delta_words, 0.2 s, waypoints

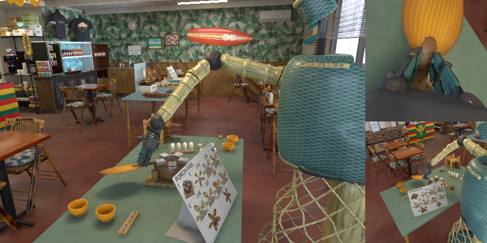R -229 603 1324, -38 91 -16, -39 1 92, 27. Base. Camera 1491, -1 27 96, 100 2 0

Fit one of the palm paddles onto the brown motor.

R right 7 up 1 away 3 tipaway 0 close 27 B500500500
